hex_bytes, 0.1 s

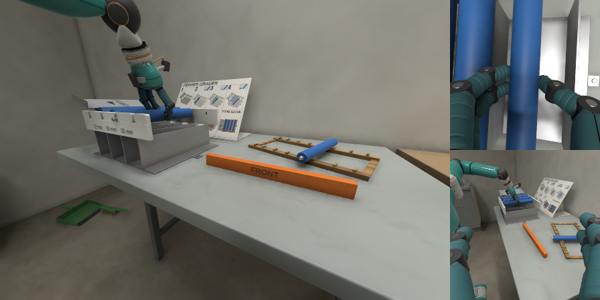R 305 -147 -13, -65 7 76, 76 -4 65, 126, tips 0 -75 146, 12 74 147, -12 74 147. L -195 34 481, 6 87 49, 86 20 -47, 28, tips 0 22 144, 12 -23 146, -12 -23 146. Base. Head 34 17. Camera 917, 0 30 95, 100 0 0

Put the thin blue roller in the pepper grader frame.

80080080080080080000080080080080080080080080080081580480F800800800E52800800800800800800800800800800800800800800
